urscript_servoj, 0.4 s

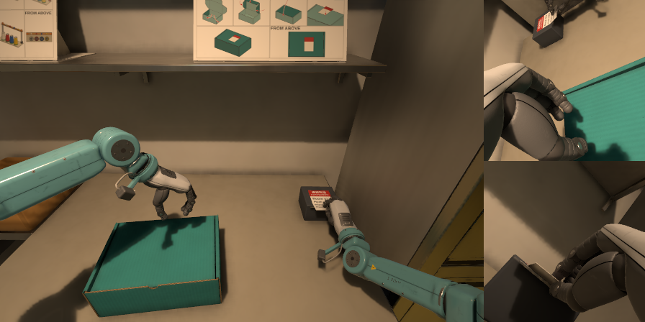R joints 54 30 -85 51 -69 -43 147, 697 -287 82, 82 -2 -57, 57 -1 82, 0, tips 16 43 122, 22 54 125, 5 55 124. L joints 82 39 -77 83 87 -65 -19, 550 168 205, -2 13 -99, -50 85 12, 36, tips 15 -21 124, 21 -73 125, 4 -73 126. Torso joints 398. Base. Head 0 32. Camera 129 0 616, 85 0 -52, 0 -100 0
servoj([0.9463, 0.5283, -1.4776, 0.8882, -1.2048, -0.7452, 2.5729]) # right
rq_move(255) # right
set_thumb([0.016, 0.043, 0.122]) # right
set_index([0.022, 0.054, 0.125]) # right
set_middle([0.005, 0.055, 0.124]) # right
servoj([1.4398, 0.6777, -1.3430, 1.4501, 1.5229, -1.1427, -0.3287]) # left
rq_move(158) # left
set_thumb([0.015, -0.021, 0.124]) # left
set_index([0.021, -0.073, 0.125]) # left
set_middle([0.004, -0.073, 0.126]) # left
set_torso([0.398])
set_base([0.000, 0.000, 0.0000])
set_head([-0.0001, 0.5506])

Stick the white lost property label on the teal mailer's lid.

servoj([0.9134, 0.6414, -1.4800, 1.1145, -1.1122, -0.8019, 2.4397]) # right
rq_move(254) # right
set_thumb([0.019, 0.065, 0.110]) # right
set_index([0.019, 0.033, 0.114]) # right
set_middle([0.005, 0.046, 0.120]) # right
servoj([1.4403, 0.6755, -1.3430, 1.4466, 1.5235, -1.1434, -0.3300]) # left
rq_move(159) # left
set_index([0.021, -0.072, 0.125]) # left
set_middle([0.004, -0.072, 0.125]) # left
set_base([0.000, 0.000, -0.0001])
set_head([-0.0025, 0.5500])
